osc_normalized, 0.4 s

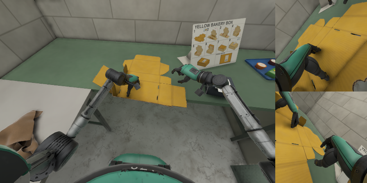R 586 -195 77, 46 29 -84, 57 63 53, 35, tips 15 11 125, 15 78 125, 7 44 74, -10 40 66, -21 39 59. L 523 63 14, 3 -1 -100, -89 46 -3, 96, tips 11 11 123, 21 -104 125, 4 -108 125, -13 -107 121, -28 -104 102. Base. Head 4 46. Camera 125 5 504, 61 5 -79, 7 -100 -1

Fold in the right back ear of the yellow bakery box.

[0.114, 0.015, 0.019, 0.054, -0.059, 0.002, 0.30, 0.000, 0.000, 0.000, 0.000, 0.000, 0.000, 0.000, 0.000, 0.000, 0.000, -0.001, 0.007, -0.002, 0.000, 0.007, -0.021, 0.003, 0.027, -0.013, -0.235, 0.001, -1.00, 0.007, -0.005, 0.002, 0.000, 0.000, 0.000, 0.000, 0.000, 0.000, 0.000, 0.000, 0.000, 0.000, 0.000, 0.000, 0.000, 0.000, 0.000, 0.000, 0.000]
